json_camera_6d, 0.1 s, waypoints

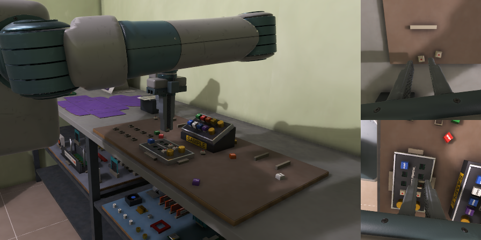R -47 22 997, -2 96 28, 79 -15 60, 15. L -85 -66 1392, -3 96 28, -69 18 -70, 33. Base. Camera 397, 3 -96 -28
{"right": {"position": [-0.047, 0.022, 0.997], "rotation": [-0.616, -0.231, 0.753, 0.788, -0.153, 0.597], "gripper": 0.015}, "left": {"position": [-0.085, -0.066, 1.392], "rotation": [0.721, 0.212, -0.660, -0.693, 0.184, -0.697], "gripper": 0.033}, "base": [0.000, 0.000, 0.000]}

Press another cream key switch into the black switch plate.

{"right": {"position": [-0.048, 0.040, 1.001], "rotation": [-0.616, -0.231, 0.753, 0.788, -0.153, 0.597], "gripper": 0.007}, "left": {"position": [-0.086, -0.063, 1.392], "rotation": [0.721, 0.212, -0.660, -0.693, 0.184, -0.698], "gripper": 0.033}, "base": [0.000, 0.000, 0.000]}
